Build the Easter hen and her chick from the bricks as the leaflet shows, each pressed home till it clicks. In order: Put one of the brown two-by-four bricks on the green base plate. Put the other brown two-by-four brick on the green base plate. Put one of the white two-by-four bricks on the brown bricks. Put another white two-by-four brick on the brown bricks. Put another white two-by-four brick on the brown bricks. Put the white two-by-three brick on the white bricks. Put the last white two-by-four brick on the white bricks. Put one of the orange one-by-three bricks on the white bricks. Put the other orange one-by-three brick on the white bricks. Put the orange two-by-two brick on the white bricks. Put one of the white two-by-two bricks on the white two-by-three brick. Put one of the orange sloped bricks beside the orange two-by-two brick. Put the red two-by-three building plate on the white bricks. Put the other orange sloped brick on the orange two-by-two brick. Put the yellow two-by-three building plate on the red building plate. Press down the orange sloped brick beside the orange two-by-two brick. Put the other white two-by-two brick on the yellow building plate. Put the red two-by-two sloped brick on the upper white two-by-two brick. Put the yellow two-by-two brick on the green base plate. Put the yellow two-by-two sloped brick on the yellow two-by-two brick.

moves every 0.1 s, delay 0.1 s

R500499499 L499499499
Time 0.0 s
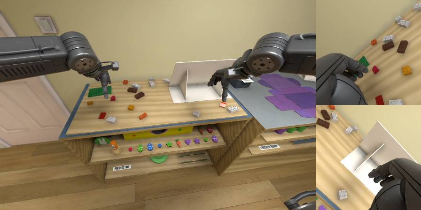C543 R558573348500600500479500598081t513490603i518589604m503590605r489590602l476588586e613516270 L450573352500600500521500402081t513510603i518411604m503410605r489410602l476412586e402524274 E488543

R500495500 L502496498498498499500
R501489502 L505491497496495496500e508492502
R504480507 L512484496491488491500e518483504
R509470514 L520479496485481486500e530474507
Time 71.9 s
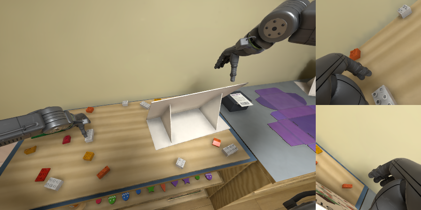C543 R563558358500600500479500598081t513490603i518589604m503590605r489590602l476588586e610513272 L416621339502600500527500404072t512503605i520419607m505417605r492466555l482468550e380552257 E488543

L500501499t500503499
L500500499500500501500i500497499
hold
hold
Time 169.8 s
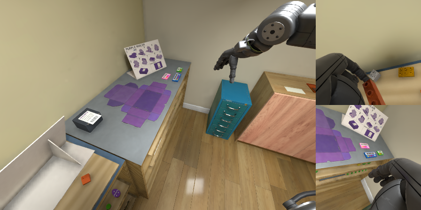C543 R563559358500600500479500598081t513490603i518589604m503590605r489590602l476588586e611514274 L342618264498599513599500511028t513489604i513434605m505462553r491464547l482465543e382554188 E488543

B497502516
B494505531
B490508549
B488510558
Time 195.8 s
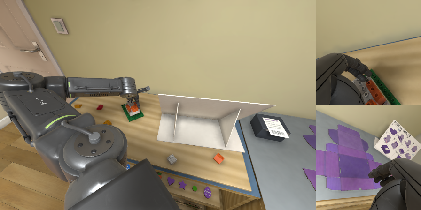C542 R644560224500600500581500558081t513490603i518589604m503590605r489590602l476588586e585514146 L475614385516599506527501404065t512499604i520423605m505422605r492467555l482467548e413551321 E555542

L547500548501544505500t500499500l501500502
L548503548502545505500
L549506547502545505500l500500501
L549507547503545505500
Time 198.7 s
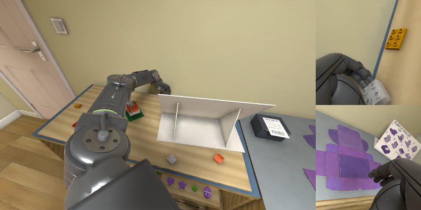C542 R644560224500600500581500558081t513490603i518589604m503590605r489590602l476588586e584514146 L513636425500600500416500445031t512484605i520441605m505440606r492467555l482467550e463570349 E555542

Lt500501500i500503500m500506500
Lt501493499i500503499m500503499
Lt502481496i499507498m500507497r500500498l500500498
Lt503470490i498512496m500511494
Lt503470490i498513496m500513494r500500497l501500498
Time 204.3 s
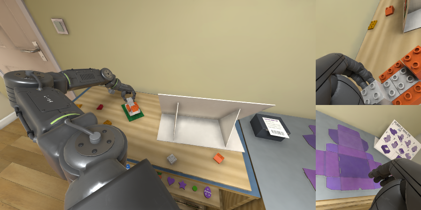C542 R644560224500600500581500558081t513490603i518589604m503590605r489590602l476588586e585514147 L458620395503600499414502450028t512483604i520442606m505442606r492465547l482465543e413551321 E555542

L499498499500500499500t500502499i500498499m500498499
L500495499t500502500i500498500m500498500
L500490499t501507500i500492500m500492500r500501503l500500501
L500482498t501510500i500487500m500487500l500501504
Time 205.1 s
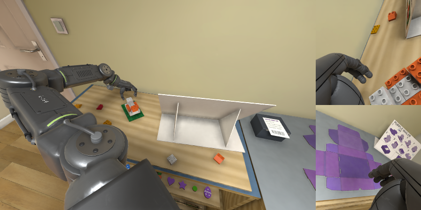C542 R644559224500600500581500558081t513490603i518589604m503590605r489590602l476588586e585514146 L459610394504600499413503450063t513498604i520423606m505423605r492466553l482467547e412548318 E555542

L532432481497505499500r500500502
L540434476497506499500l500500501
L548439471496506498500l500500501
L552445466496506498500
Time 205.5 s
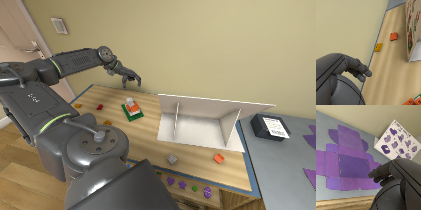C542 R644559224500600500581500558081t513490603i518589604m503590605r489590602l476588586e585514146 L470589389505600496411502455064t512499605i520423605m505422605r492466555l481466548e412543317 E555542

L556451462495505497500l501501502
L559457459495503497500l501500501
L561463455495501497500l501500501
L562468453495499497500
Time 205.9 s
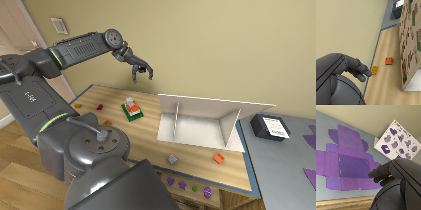C542 R644559224500600500581500558081t513490603i518589604m503590605r489590602l476588586e585514146 L487574377506599491409502459064t513499605i520423605m505422605r492466555l482467550e414540320 E555542

L562473449495497496500
L562477447495494496500
L562483445496491496500
L562487443496489496500
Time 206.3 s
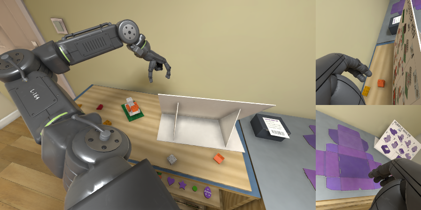C542 R644559224500600500581500558081t513490603i518589604m503590605r489590602l476588586e585514146 L507565362509599487411502455064t513499605i520423605m505422605r492466555l482467550e419540325 E555542

L561493441497486496500
L558497443497484496500
L545500455498486496500
Re500500500 L530500469499489496500e544535532
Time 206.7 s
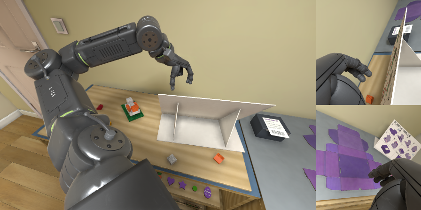C542 R644560224500600500581500558081t513490603i518589604m503590605r489590602l476588586e585514146 L527563344513598486418503443064t513499605i520423605m505422605r492466555l482467550e433549339 E555542

Re500500500 L519500480499492497500e529515517
Re500500500 L513500484500494498500e519499510
Re500500500 L512501485500495499500e515490507
L512502486500495500500e515487505
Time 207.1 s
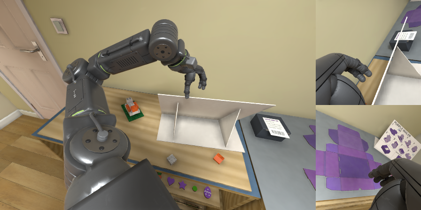C542 R644559224500600500581500558081t513490603i518589604m503590605r489590602l476588586e584514146 L534564337517598486424505435064t513499605i520423605m505422605r492466555l482467550e440552344 E555542

L512502487500495500500e513484504
L511502487500494500500e514483504
L511502486500494500500e515482504
L520506476500490500500e528468506
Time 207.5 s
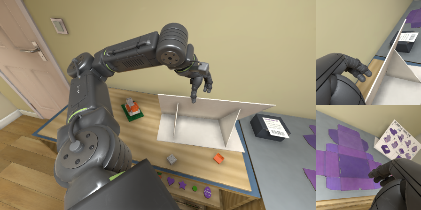C542 R644560224500600500581500558081t513490603i518589604m503590605r489590602l476588586e584514146 L538565333518598487428505431064t513499605i520423605m505422605r492466555l482467550e445547345 E555542

L532512463501483501500e551443505
L542519453501477502500e576419496
L546525448502472503500e597404479
L547532448503469503500e612404457
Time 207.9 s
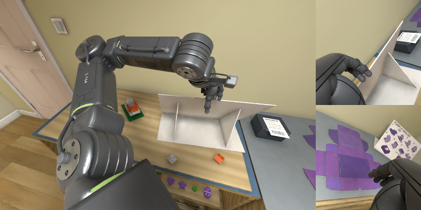C542 R644559224500600500581500558081t513490603i518589604m503590605r489590602l476588586e585514146 L549569322518598491441503419064t513499605i520423605m505422605r492466555l482467550e465526345 E555542

L546537449503467504500e620414434
L544543451503467505500e620433415
L543547454502467506500e614460407
L541553457501468507500e604487410
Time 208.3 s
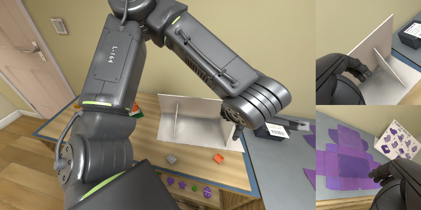C542 R644560224500600500581500558081t513490603i518589604m503590605r489590602l476588586e584514146 L563581307514599499472503404064t513499605i520423605m505422605r492466555l482467550e502502323 E555542

L540558460500470507500
L536564465499473507500e583549457
L531569470498476507500e570566474
L524570478497481506500
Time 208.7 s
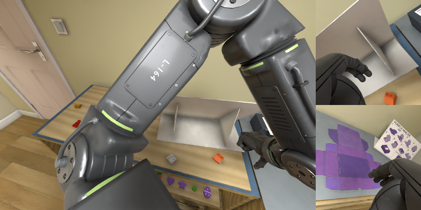C542 R644560224500600500581500558081t513490603i518589604m503590605r489590602l476588586e584514147 L576599295505600503505503400064t513499605i520423605m505422605r492466555l482467550e530513306 E555542

L516566484497487504500
L508555490498493502500
L503542495e517538499
L500527498e509526503
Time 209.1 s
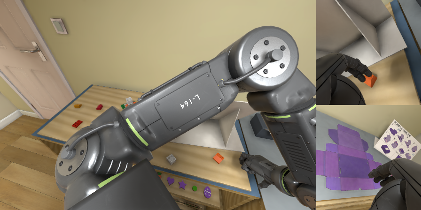C542 R643559224500600500581500558081t513490603i518589604m503590605r489590602l476588586e583514146 L581619290500600501520501402064t513499605i520423605m505422605r492466555l482467550e541529302 E555542

hold
hold
hold
hold
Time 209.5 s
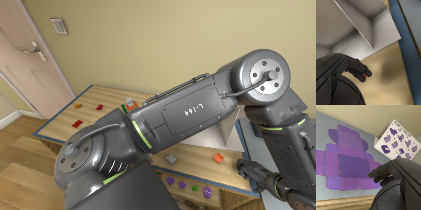C542 R644560224500600500581500558081t513490603i518589604m503590605r489590602l476588586e584514146 L581625290500600501520500402064t513499605i520423605m505422605r492466555l482467550e542533303 E555542

hold
hold
L498500501
L497500502
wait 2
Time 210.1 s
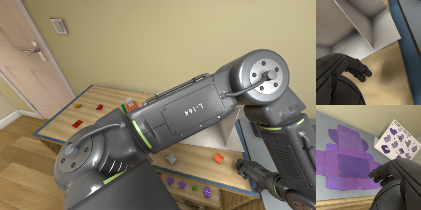C542 R644560224500600500581500558081t513490603i518589604m503590605r489590602l476588586e584514146 L581625290500600500520500402064t513499605i520423605m505422605r492466555l482467550e542533303 E555542

hold
hold
B501498504
B503494516
B505488532
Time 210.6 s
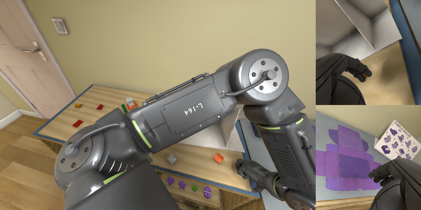C542 R644559224500600500581500558081t513490603i518589604m503590605r489590602l476588586e584514146 L581625290500600501520500402064t513499605i520423605m505422605r492466555l482467550e543533303 E555542

B507483547
B510478559
B512475567
B513474572
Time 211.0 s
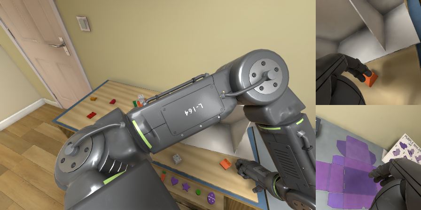C542 R644560224500600500581500558081t513490603i518589604m503590605r489590602l476588586e584514147 L581625290500600501520500402064t513499605i520423605m505422605r492466555l482467550e542533303 E555542

B513474572
B512475569
B510478562
B509482552
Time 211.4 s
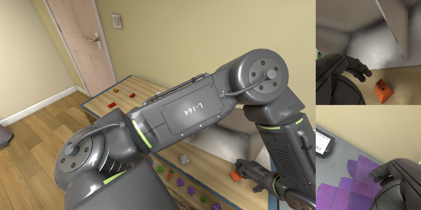C542 R643560224500600500581500558081t513490603i518589604m503590605r489590602l476588586e583514147 L581625290500600500520500402064t513499605i520423605m505422605r492466555l482467550e541533303 E555542

L498499500 B507486538
B504491523
hold
hold
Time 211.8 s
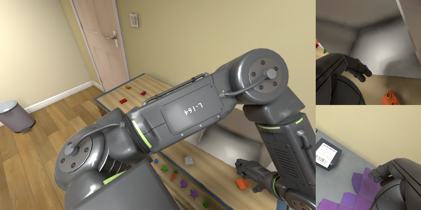C542 R643560224500600500581500558081t513490603i518589604m503590605r489590602l476588586e583514146 L581625290500600500520500402064t513499605i520423605m505422605r492466555l482467550e541532303 E555542

hold
hold
hold
L502504499t500501500i500501500m500502500
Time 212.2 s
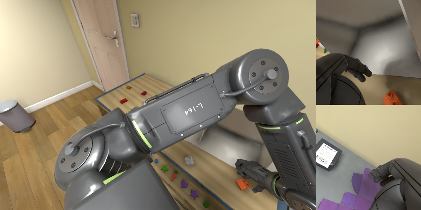C542 R644560224500600500581500558081t513490603i518589604m503590605r489590602l476588586e584514146 L581625290500600500520500402064t513499605i520423605m505422605r492466555l482467550e542533303 E555542

L503508497500501500500t500498500i500504500m500505500
L504516496
L503522497500502500500i500504500m500505500e507524499
L502524498t500498500i500504500m500505500
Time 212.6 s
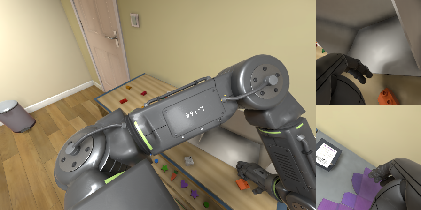C542 R644560224500600500581500558081t513490603i518589604m503590605r489590602l476588586e584514146 L583629289500600501519501402058t513497605i520427605m505427605r492466555l482467550e544537302 E555542

L501522499i500504500m500505500
L500517500t500498500i500505500m500505500
L499512500i500505500m500505500
L498507500t500498500i500505500m501505500
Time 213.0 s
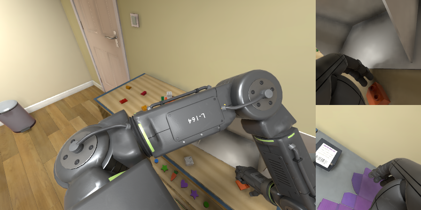C542 R644560224500600500581500558081t513490603i518589604m503590605r489590602l476588586e584514146 L583635289500600500518501402050t513495605i520432605m505434605r492466555l482467550e545542302 E555542

Li500505500m501505500
L499501500t500498500i500505500m500505500
Lt500497500i500506500m500505500
Li500506500m500505500
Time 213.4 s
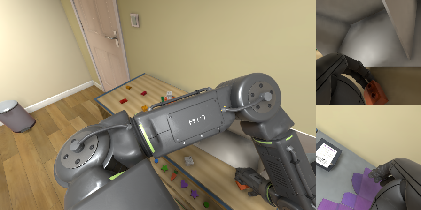C542 R644560224500600500581500558081t513490603i518589604m503590605r489590602l476588586e584514146 L583636289500600501518501402041t513493605i520439606m505440605r492466555l482467550e545543302 E555542

Lt500497500i500506500m500505500
Lt500497500i500506500m500505500
Lt500496500i500506500m500506500
Lt500495500i500506500m500506500
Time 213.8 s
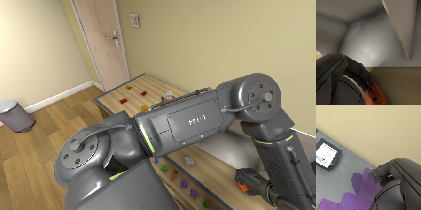C542 R644560224500600500581500558081t513490603i518589604m503590605r489590602l476588586e584514146 L583636289500600501518501402031t513490605i520446606m505446606r492466555l482467550e545543302 E555542

Lt500498500i500506500m500506500
Lt500492499i499503499m500503499
Lt501479496i498508497m499507496r500500498l500500498
L498498500t503468491i497512494m499511493
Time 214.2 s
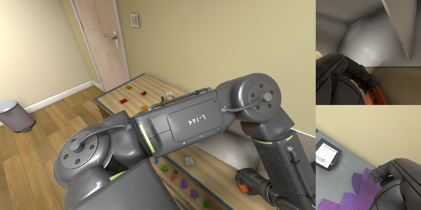C542 R644560224500600500581500558081t513490603i518589604m503590605r489590602l476588586e584514146 L583636289500600501518501402027t512488605i520449606m505449606r492466555l482467549e545543302 E555542

L498491500t503468491i497514494m499513493r500500497l500500498
L497480501t503467490i497517493m499516492l500500498
L494463504500503499500r500500498e490470508
L488448508500507498500r500500498l501500498e481455514
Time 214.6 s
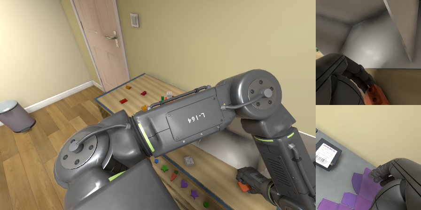C542 R643560224500600500581500558081t513490603i518589604m503590605r489590602l476588586e584514146 L582631289500600501518501402026t513487605i518448605m504449605r492466552l482467547e544539303 E555542

L481436514500512497500r500500498e471444520
L474431519500517497500e459429516
L469430524500521497500t502468490r500500498l500500498e448424515
L465431527500523497500e437428519
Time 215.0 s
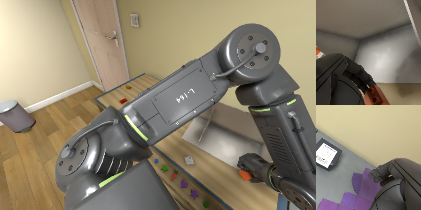C542 R643559224500600500581500558081t513490603i518589604m503590605r489590602l476588586e584514146 L576611294504600500502500400026t513487605i518448605m504449605r492467550l483467545e532518309 E555542

L462433531500525497500e425440529
L460435533500526497500t501468490r500499499l500499499e414454537
L459438537500528497500e404468542
L458441539500528497500e395487548
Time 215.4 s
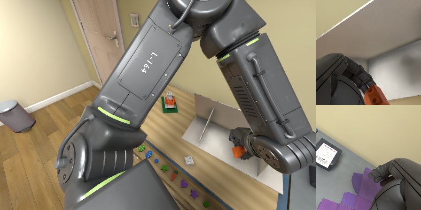C542 R644560224500600500581500558081t513490603i518589604m503590605r489590602l476588586e584514146 L565590304508600498474500403026t512487605i518448605m504449605r492466548l482466543e507501319 E555542

L458445542500529498500r499499499l500499499e388507550
L458448545501529498500e386534553
L459452549501530499500e389559550
L459457553502530499500e399579543
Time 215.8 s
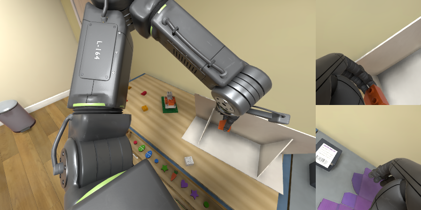C542 R644560224500600500581500558081t513490603i518589604m503590605r489590602l476588586e584514146 L552573318509599496445501417026t512487605i518448605m504449605r491465548l482465543e471508335 E555542

L460464559503530500500r500499499e413589532
L460472564503529500500e430588519
L462482569504528500500e445579508
L464492572504527501500
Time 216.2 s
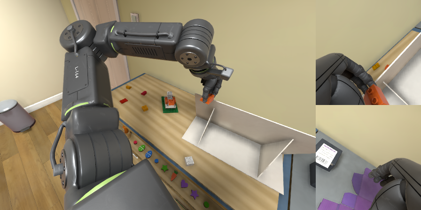C542 R644559224500600500581500558081t513490603i518589604m503590605r489590602l476588586e585514146 L541562337508600495421504439026t512487605i518448605m504449605r491464547l482465542e446535343 E555542

L467504573504526501500
L471516573504524501500
L475527572504522502500
L478536570505520502500
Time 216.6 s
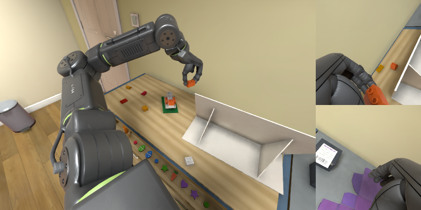C542 R644560224500600500581500558081t513490603i518589604m503590605r489590602l476588586e585514146 L531566360506600496407505463026t512487605i518448605m504449605r491464547l482465542e437550342 E555542

L481544566504518502500t501468490m500516493
L484550563504516502500
L486555559503514502500
L488559555503513502500
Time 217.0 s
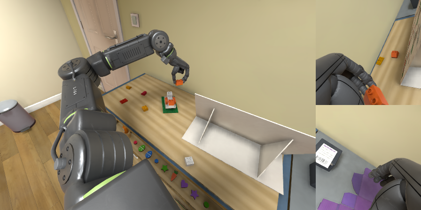C542 R644560224500600500581500558081t513490603i518589604m503590605r489590602l476588586e585514146 L525580380504600498402504481026t511487605i518449605m502449606r491464547l482465542e438552342 E555542

L489562550503511502500e522497512
L491564544502510502500e526499512
L494562533502507502500
L497557521
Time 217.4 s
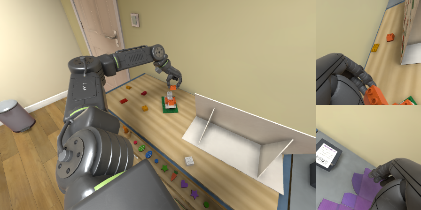C542 R644559224500600500581500558081t513490603i518589604m503590605r489590602l476588586e584514146 L522600395502600499400502493026t511487605i518449605m502449606r491464547l482465542e444551345 E555542

L499545510501502501500
L500533503
L499520500t501467490m503516492
hold
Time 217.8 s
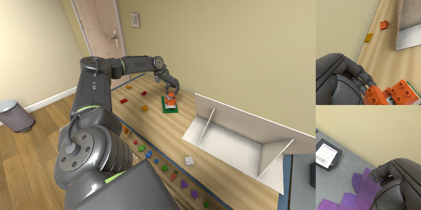C542 R644559224500600500581500558081t513490603i518589604m503590605r489590602l476588586e584514146 L522612398501600500400501495026t510487605i518449605m504449606r491464547l482465542e448553347 E555542

hold
Li499514495
Lt508467490
Lt510467491m495517491
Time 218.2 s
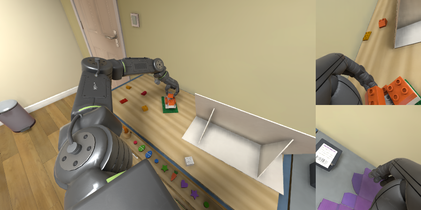C542 R644559224500600500581500558081t513490603i518589604m503590605r489590602l476588586e584514146 L522614398501600500400501495024t504487604i520451605m510448606r491464547l482465542e448553347 E555542

Lt512467490i497512495m495518490
hold
L501498498
Li498516494m503514493
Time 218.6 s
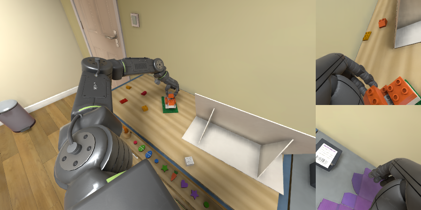C542 R644559224500600500581500558081t513490603i518589604m503590605r489590602l476588586e584514146 L522614398501600500400501495026t512488605i520449606m500451605r491464547l482465542e448553347 E555542

hold
Lt500466490i497517493
hold
hold
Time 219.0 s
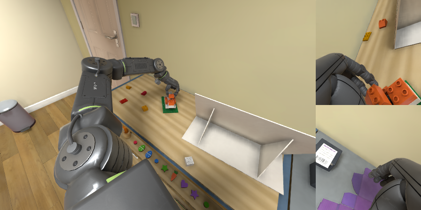C542 R644559224500600500581500558081t513490603i518589604m503590605r489590602l476588586e584514146 L522613398501600500400501495026t515487605i521449606m502450605r491464547l482465542e448553347 E555542

L499500499503505500500
L499501499504510500500t499467490
L499506499504510500500
L499511499
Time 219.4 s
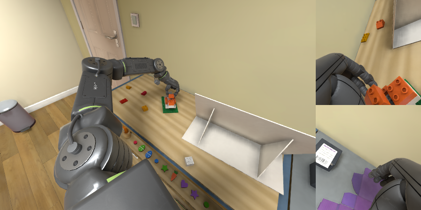C542 R644559224500600500581500558081t513490603i518589604m503590605r489590602l476588586e584514146 L522614398501600503400501502026t513487605i520449606m502450605r491464547l482465542e449553347 E555542

L499514498
L499513497
L499510497t501467490m502516492
L500506497
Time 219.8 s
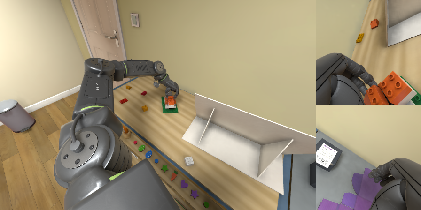C542 R644559224500600500581500558081t513490603i518589604m503590605r489590602l476588586e584514146 L522618397501600504400501504026t511487605i520449606m501449605r491464547l482465542e450554347 E555542

L500503498
L500501498
hold
Lt500467490i498517493m505517491
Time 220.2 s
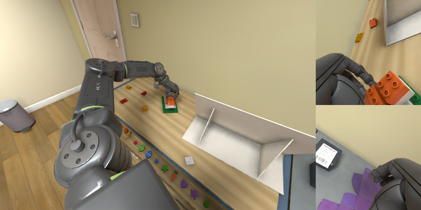C542 R644560224500600500581500558081t513490603i518589604m503590605r489590602l476588586e584514146 L522619397501600504400501504026t511487605i519449606m499450605r491464547l482465542e450554348 E555542

hold
hold
L499498499
L499496499
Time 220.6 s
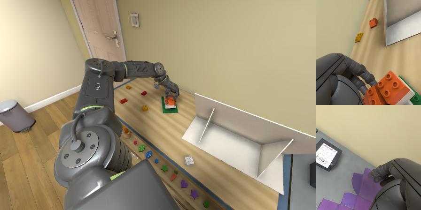C542 R644560224500600500581500558081t513490603i518589604m503590605r489590602l476588586e584514146 L522619397501600504400501504025t508488604i521451605m502449606r491464547l482465542e450554348 E555542

L499496499500499500500t505467490m502517491
L499498498499498499500
L499500497t507466490
L499502497
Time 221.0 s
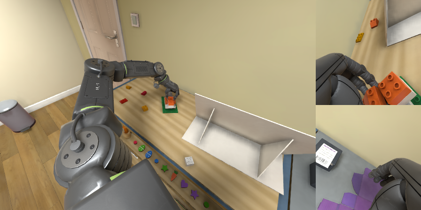C542 R644559224500600500581500558081t513490603i518589604m503590605r489590602l476588586e584514146 L522619397502600503400502503025t508488604i521451605m503449606r491464547l482465542e449554347 E555542

hold
L499501498
Lt507466491i495516493
hold
